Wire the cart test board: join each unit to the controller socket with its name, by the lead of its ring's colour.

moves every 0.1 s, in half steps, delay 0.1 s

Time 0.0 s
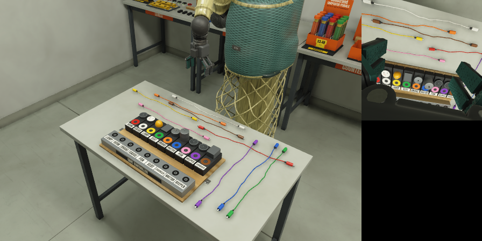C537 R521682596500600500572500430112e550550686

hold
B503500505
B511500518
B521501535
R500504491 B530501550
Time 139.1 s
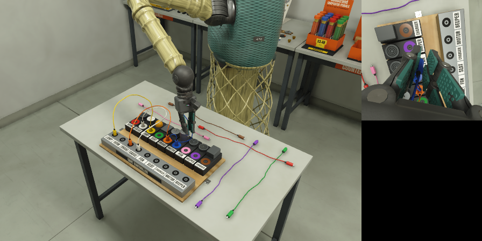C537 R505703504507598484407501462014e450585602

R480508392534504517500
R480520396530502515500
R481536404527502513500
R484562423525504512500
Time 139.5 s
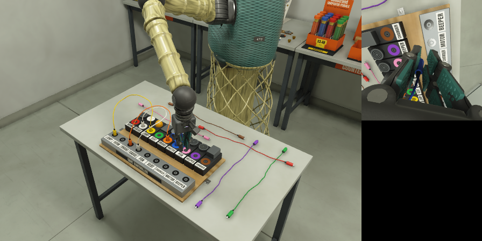C537 R500705480497599511406501465014e472592576

R491584446522502511500
R491596482516502508500
R488596516508502506500
R481568542
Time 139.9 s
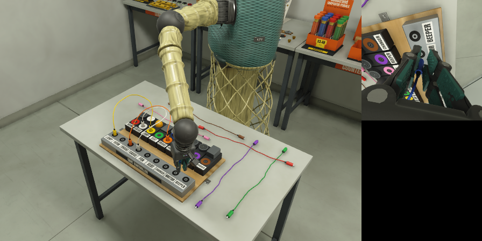C537 R498722468491595528406501467014e490613559

R481534553
R489508537
R497500514
hold
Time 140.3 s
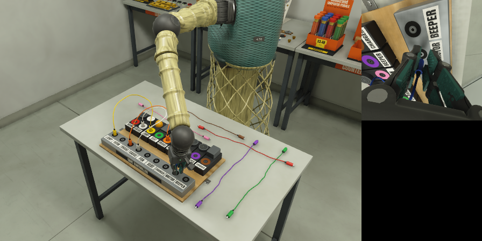C537 R494731477490595528406500467014e485614562

hold
hold
hold
R501496503
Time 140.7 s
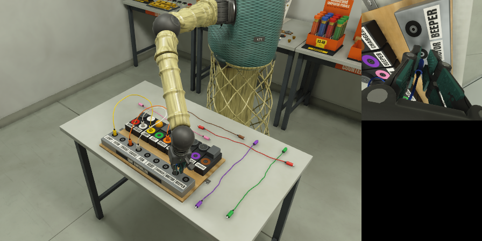C537 R494732477490595529406500467014e485614561

R501496503
hold
R501498503
hold
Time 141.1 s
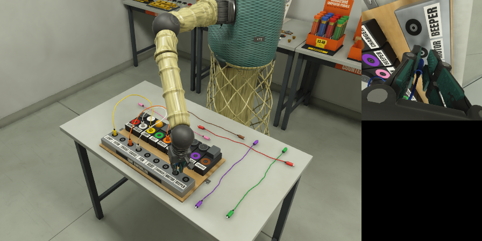C537 R494731477490595529406500467014e485614562

hold
R503508499
R502518496
R502518496e514510489
